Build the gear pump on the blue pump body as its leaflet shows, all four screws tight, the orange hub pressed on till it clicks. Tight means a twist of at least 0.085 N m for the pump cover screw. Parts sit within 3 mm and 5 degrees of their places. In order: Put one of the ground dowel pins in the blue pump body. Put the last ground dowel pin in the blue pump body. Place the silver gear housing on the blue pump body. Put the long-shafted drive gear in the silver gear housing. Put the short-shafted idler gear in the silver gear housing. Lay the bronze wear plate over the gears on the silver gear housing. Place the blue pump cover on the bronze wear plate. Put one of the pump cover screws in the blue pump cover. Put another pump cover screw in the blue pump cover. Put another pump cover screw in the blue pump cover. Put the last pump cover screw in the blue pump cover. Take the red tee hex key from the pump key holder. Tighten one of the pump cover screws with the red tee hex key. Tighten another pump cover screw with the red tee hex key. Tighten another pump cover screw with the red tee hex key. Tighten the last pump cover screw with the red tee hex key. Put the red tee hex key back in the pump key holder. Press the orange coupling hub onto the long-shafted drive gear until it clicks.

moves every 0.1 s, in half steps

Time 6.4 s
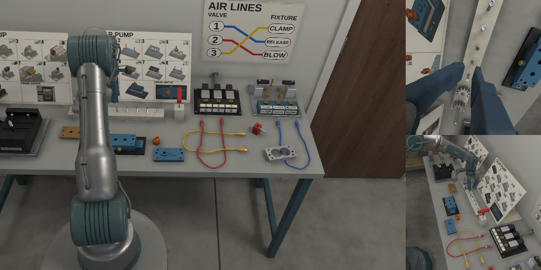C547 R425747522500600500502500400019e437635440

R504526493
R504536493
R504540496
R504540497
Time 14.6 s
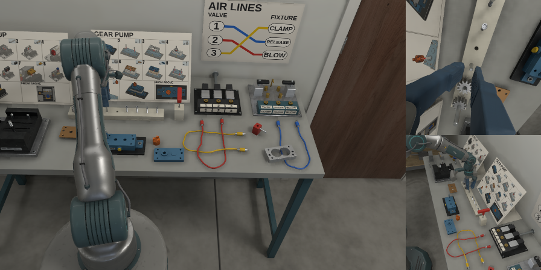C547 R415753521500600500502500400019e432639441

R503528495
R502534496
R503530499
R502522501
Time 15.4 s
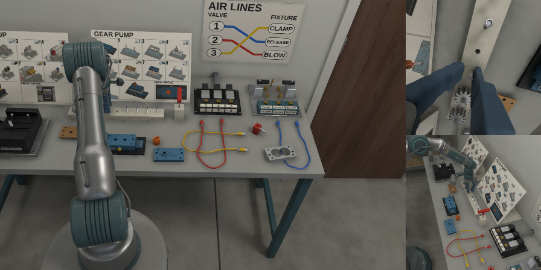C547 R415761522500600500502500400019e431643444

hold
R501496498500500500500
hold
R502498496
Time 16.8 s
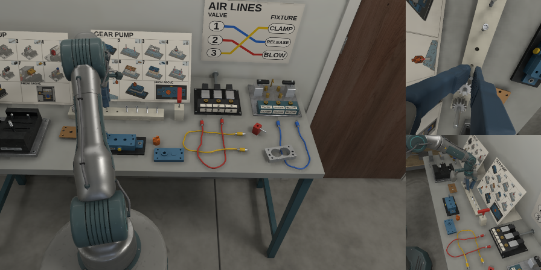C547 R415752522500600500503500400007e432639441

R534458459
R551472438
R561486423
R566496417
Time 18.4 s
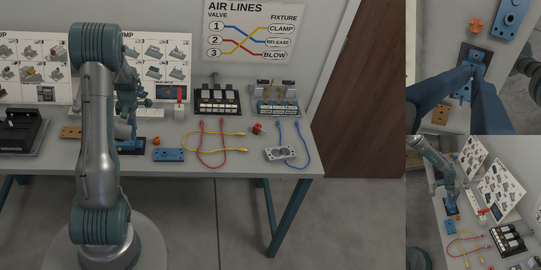C547 R448751481500600500503500400006e448614419

R499496497497500505500
R501496498496500507500
R499496497496500507500
R498498499499500506500
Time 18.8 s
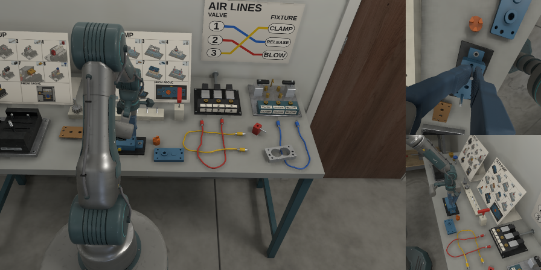C547 R448751481496600497503497400006e450615420

R499498497499500506500
hold
hold
hold
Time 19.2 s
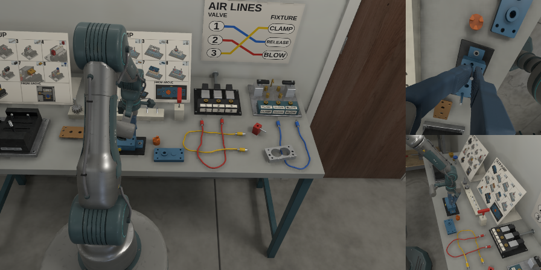C547 R447751481493600497503497400006e450615420

R501498498499500497500
R501498498501500494500
R501498498502500492500
R503496499504500493500
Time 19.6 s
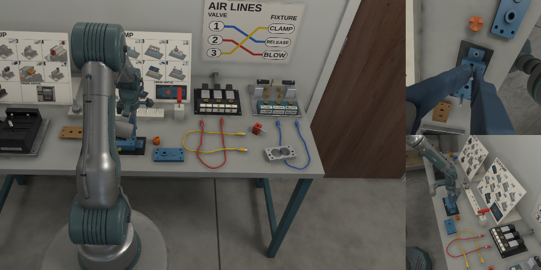C547 R447751481497600497503497400006e449615420

R503496499503500495500
R503498499503500495500
R501498498
hold
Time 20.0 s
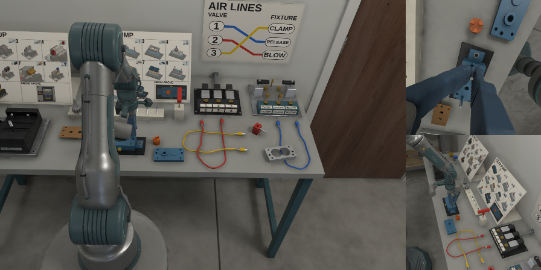C547 R448751482500600499503499400006e448615419

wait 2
R501500498
R501504498
R501506498
R502508496
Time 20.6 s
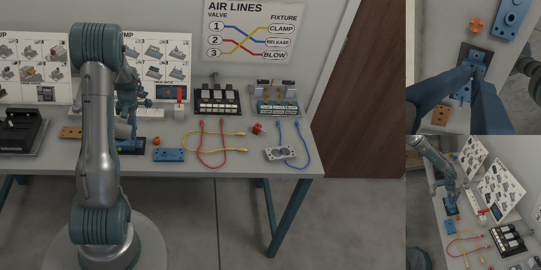C547 R448752482500600499503499400006e448615420

R502508496
R501508498
R501508498
R501508498
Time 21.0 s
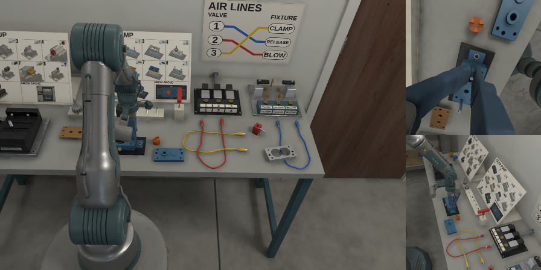C547 R448754482500600499503499400006e448616422

R501508498
R501508498
R501506498
hold
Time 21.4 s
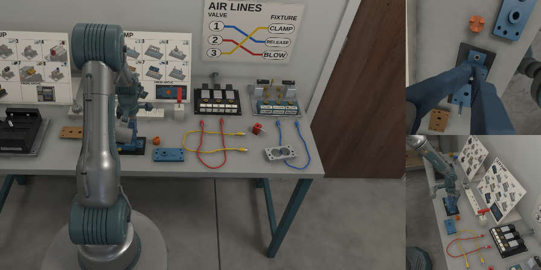C547 R448756482500600499503499400006e448617423

hold
hold
R502496496500500500514
R500496496500500500510
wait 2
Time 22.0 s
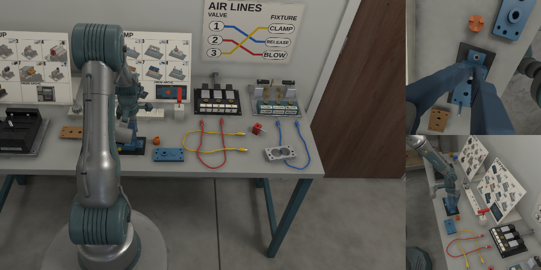C547 R448756481500600499503499400016e448617423

hold
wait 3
R502490496
R502478496
R502466496
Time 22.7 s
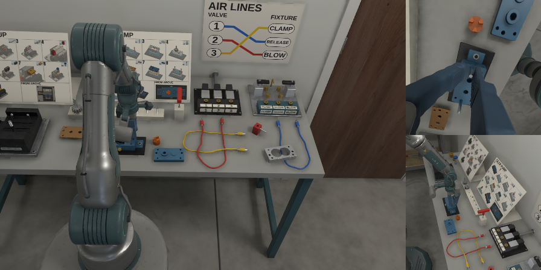C547 R448753481500600499503499400016e448616421

R502460496
R501458498
R503452499500502500540
R512438499500508500540
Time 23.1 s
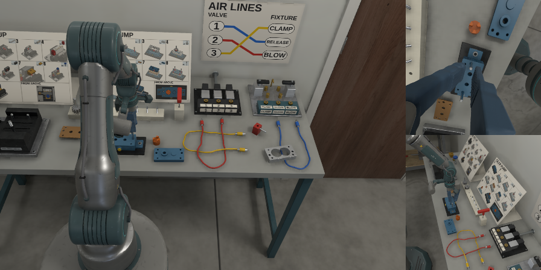C547 R448744481500600499501499400024e448612416

R530426499500518500540
R563440500500536500533
R594464500500552500500
R611484502500562500500
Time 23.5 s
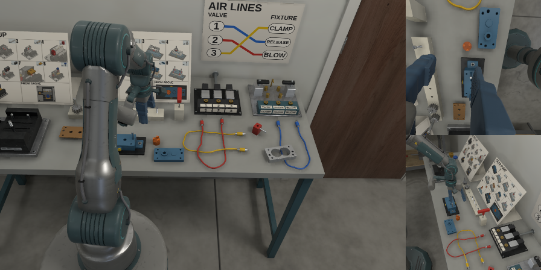C547 R463733482500600499472499404068e454608409

R613494503500566500500
R611498502498566499500
R613500503499566497500
R614498501501566498500
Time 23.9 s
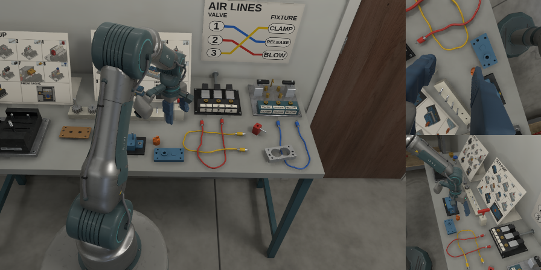C547 R487733482499600499430498429068e464610411

R614498501501566498500
R613498503501566498500
R613500503499564497500
R613500503499564497500
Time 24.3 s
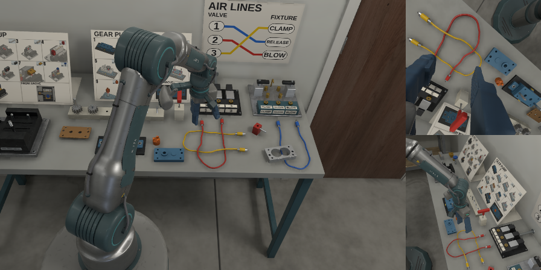C547 R511733483498600499405498470068e475614413

R611500502500566496500
R611498502502566496500
R611496502501564498500
R610498504501564498500
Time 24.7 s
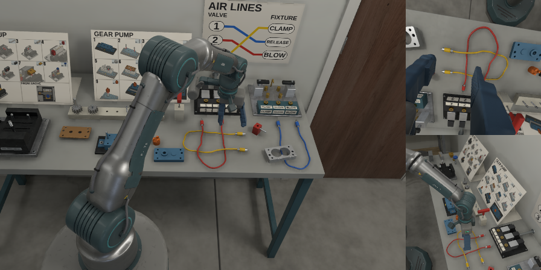C547 R533733483498600500401498513068e487621415

R610500504499566497500
R610498504499566497500
R610498504499564497500
R611498502500564496500
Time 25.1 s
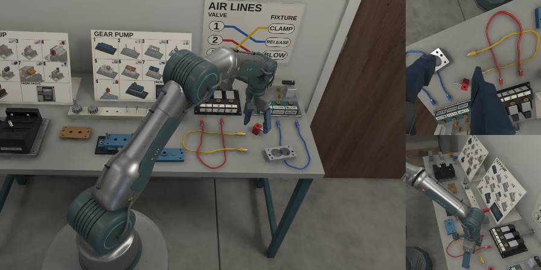C547 R560733484498600499422499563068e500631418

R611498502502564496500
R608500503501564498500
R606508504501562498500
R592532504499556497500
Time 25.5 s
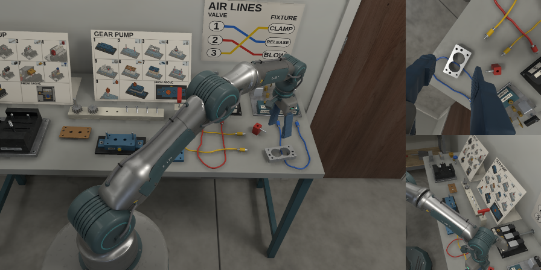C547 R583735485499600500459500591068e514648421

R572554503499544497500
R542576501501526498500
R518582500502512496500
R503570499
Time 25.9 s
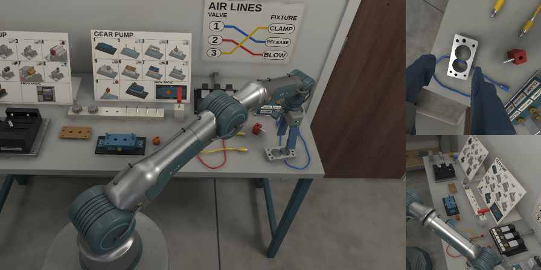C547 R592751485499600500477500597068e522666424

R496550500501500498500
R496524498
R496506498
hold
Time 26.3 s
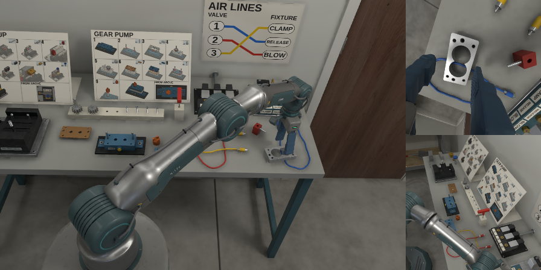C547 R592756485499600500477500597068e523669424

hold
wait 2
R495496497
R492496498
hold
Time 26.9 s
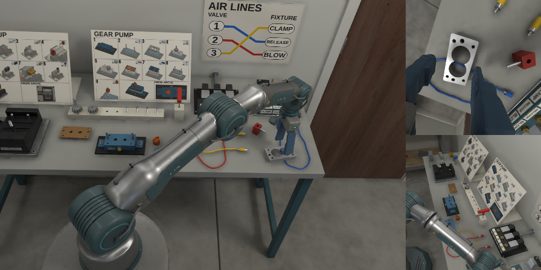C547 R592756485500600500476500597068e522668424

hold
hold
R497508496
R496520496
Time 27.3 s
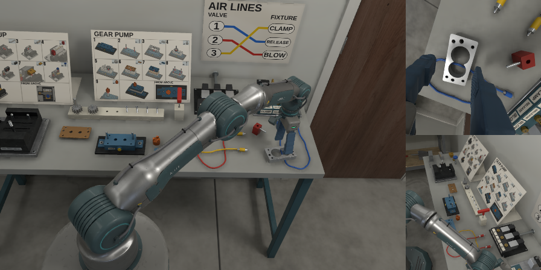C547 R592756485500600500476500597068e522668424

R496532494
R498534495
R498536495
R496532496
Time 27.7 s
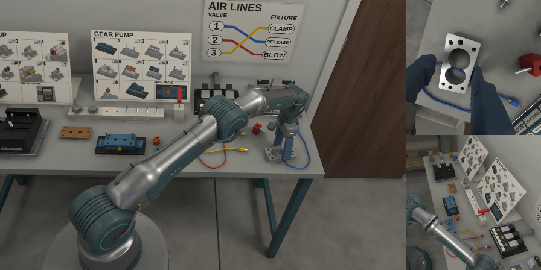C547 R592765485499600500476500597068e523671425

R496522496
R498512495
R498504495
hold
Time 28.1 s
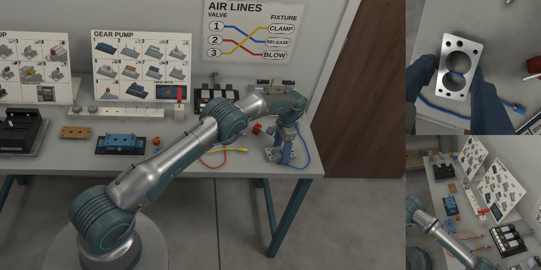C547 R592769484499600500476500597068e524673425

hold
R496496498501500498460
R498496499501500498460
R496496498500500500460
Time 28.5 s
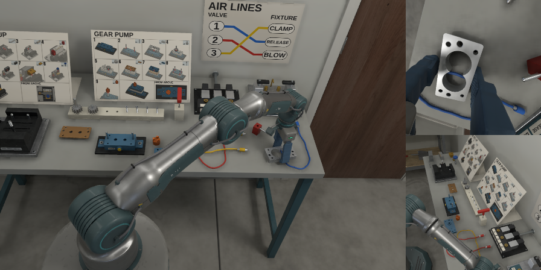C547 R592769484500600500476500597064e524672425

R496498498500500500460
R496496498500500500490
R496496498500500500490
R496496498500500500490
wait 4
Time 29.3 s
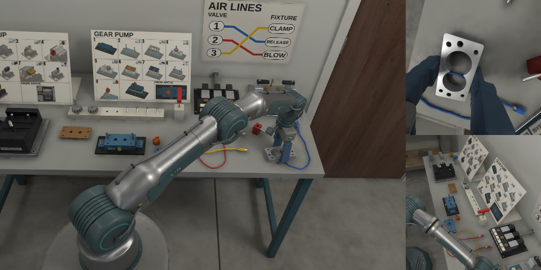C547 R592769484500600500476500597059e523672425

R497490496
R497476496
R499444497
R496414498
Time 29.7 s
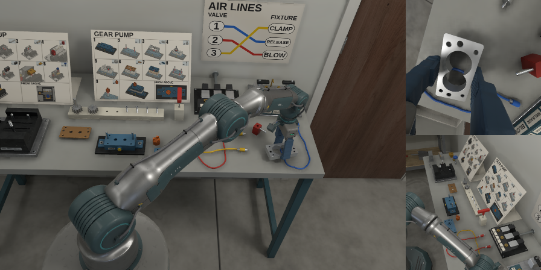C547 R592761484500600500476500597059e523669424

R496394498
R490388497500498500500
R470392496500486500500
R446406495500472500500
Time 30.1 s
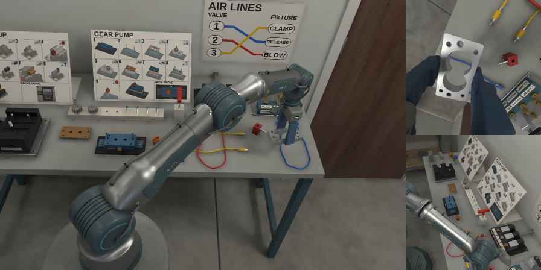C547 R588740484500600501470499595059e519656422

R419434493497458501500
R398464489497448501500
R387486488499442502500
R385492489499440502500
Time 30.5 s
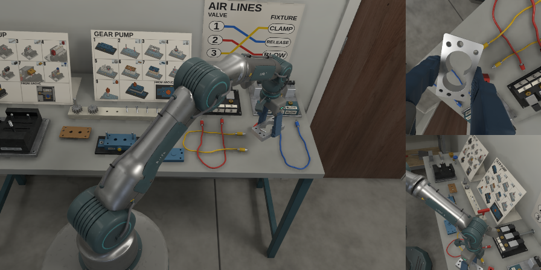C547 R567733482500600500435500576059e507636418

R385494489499440502500
R386496490500442500500
R387496488500442500500
R385494489497440501500
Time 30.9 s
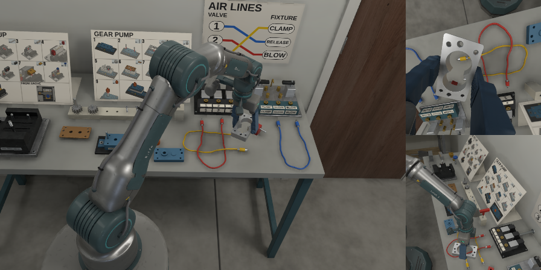C547 R543733481501600501409500541059e493623415

R386494490497440501500
R386496490499440502500
R386496490499440502500
R386496490499442502500
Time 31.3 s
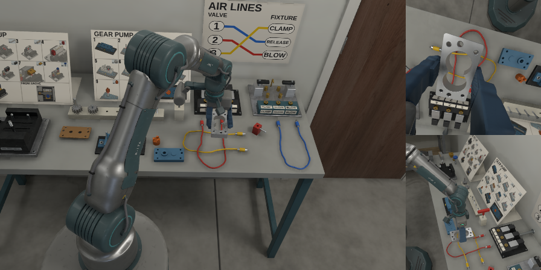C547 R522733479501600500400501502059e481615412

R386496490499442502500
R386496490499440502500
R386494490500440500500
R386496490500442500500
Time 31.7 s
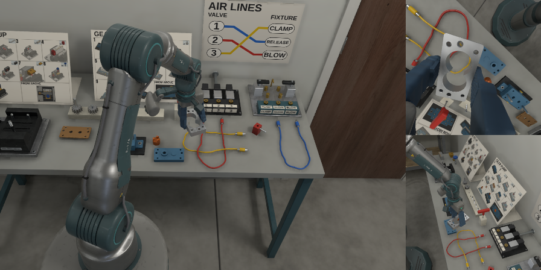C547 R495733477501600500411501454059e469610408

R386496490499442502500
R388496491499440502500
R388496491499440502500
R388496491501440503500
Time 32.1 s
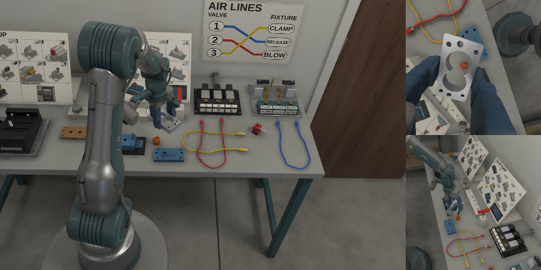C547 R471733476501600500440500420059e459607405

R388496491501440503500
R389496489499442502500
R388502491499442502500
R394512492499444502500
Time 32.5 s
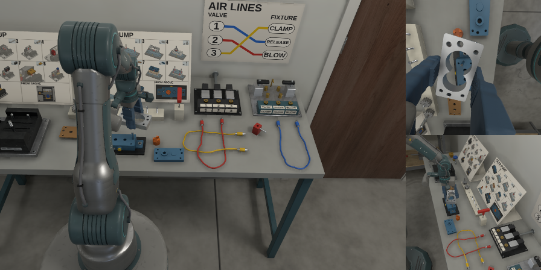C547 R447734474501600500480500402059e449605404

R412536492501454503500
R436558495501466503500
R465560498502480501500
R487546498
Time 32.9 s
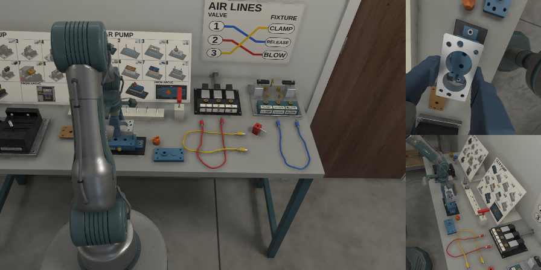C547 R435746473501600500503500400059e443609410

R497522496
R501504498
hold
hold
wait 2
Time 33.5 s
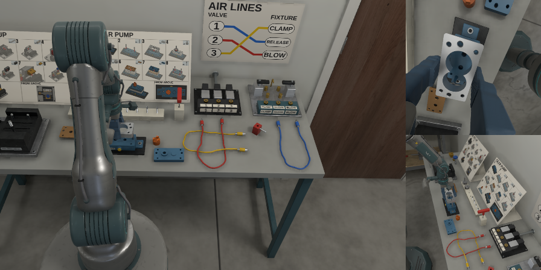C547 R435748473500600500502500400059e442610412

R505496498
hold
hold
hold
R501498498
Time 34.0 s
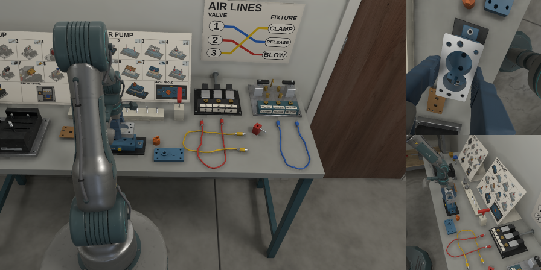C547 R436748473500600500502500400059e443610412

R501500498
R503502499
R504502497
R504502497503498499500
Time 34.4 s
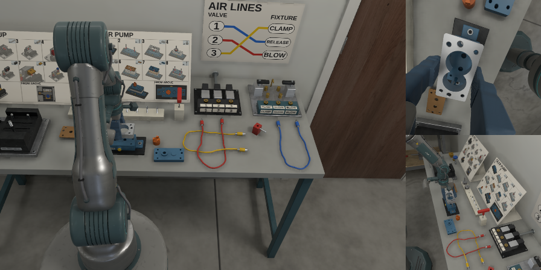C547 R436749473500600500502500400059e443611413

R501504498
R501506498
R501508498
R502508496
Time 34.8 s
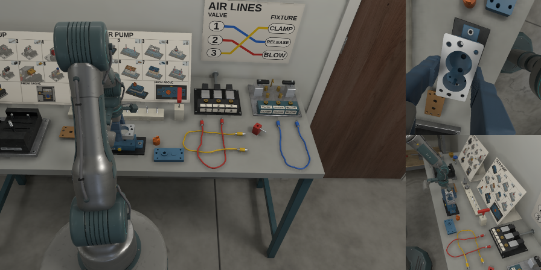C547 R436751474501600501503501400059e442611414

R502508496
R502508496
R501508498
R501508498
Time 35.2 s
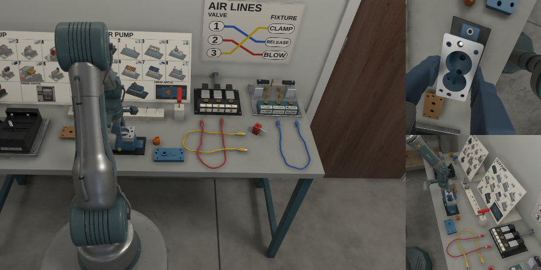C547 R436753473501600501503501400059e442613416

R501508498
R501508498
R501508498
R502506496
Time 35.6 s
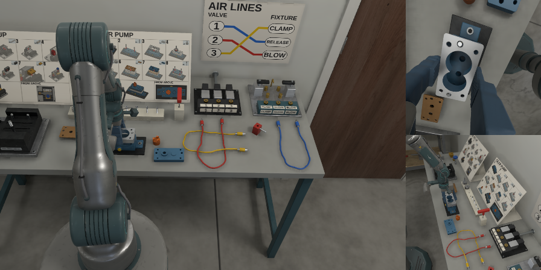C547 R436756474501600501503501400059e442614418

R502506496
R502508496
R501508498
R501506498
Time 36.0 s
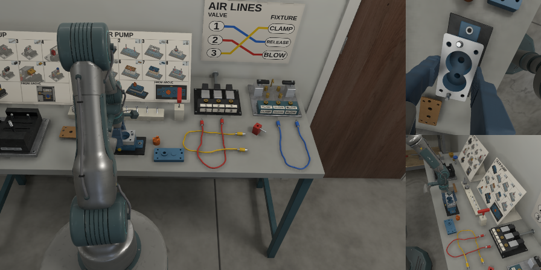C547 R436758473501600501503501400059e442615420

R501502498
hold
R501498498500500500500
hold
